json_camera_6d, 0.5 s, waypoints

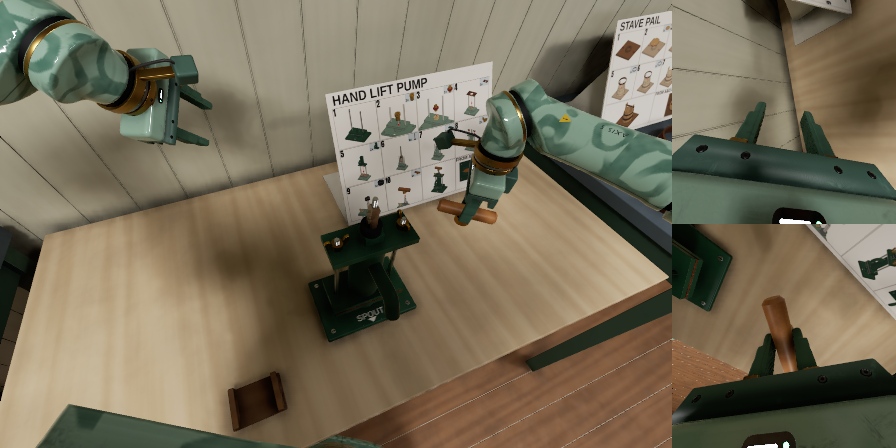R 256 -26 584, 0 61 79, 34 -74 58, 25. L -222 -167 490, 24 0 97, -10 99 3, 50. Base. Head 9 52. Camera 583, 0 -62 -79
{"right": {"position": [0.256, -0.026, 0.584], "rotation": [-0.940, -0.268, 0.210, 0.341, -0.743, 0.576], "gripper": 0.025}, "left": {"position": [-0.222, -0.167, 0.490], "rotation": [0.966, 0.105, -0.237, -0.101, 0.994, 0.028], "gripper": 0.050}, "base": [0.000, 0.000, 0.000], "head": [0.158, 0.908]}

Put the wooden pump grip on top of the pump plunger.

{"right": {"position": [0.160, -0.084, 0.422], "rotation": [-1.000, 0.023, -0.012, -0.025, -0.784, 0.621], "gripper": 0.000}, "left": {"position": [-0.222, -0.167, 0.490], "rotation": [0.966, 0.105, -0.237, -0.101, 0.994, 0.028], "gripper": 0.050}, "base": [0.000, 0.000, 0.000], "head": [0.157, 0.908]}
